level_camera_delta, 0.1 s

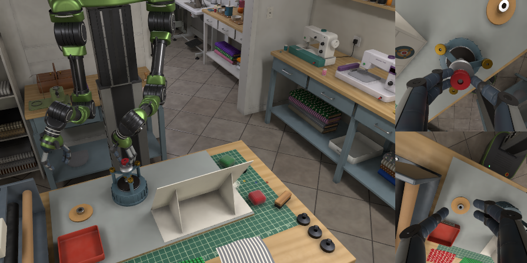R -596 886 1095, 0 100 1, 60 -1 80, 45, tips 0 -32 145, 12 30 146, -12 30 146. L -327 918 1155, 0 100 0, -91 0 41, 30, tips 0 25 145, 12 -22 146, -12 -23 147. Base. Camera 1971, 0 55 83, 100 0 0

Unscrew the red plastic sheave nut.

R500500500500500500501t500500500i500500500m500500500 L500500500500448500483t500486496i500508497m500510497 B500500500
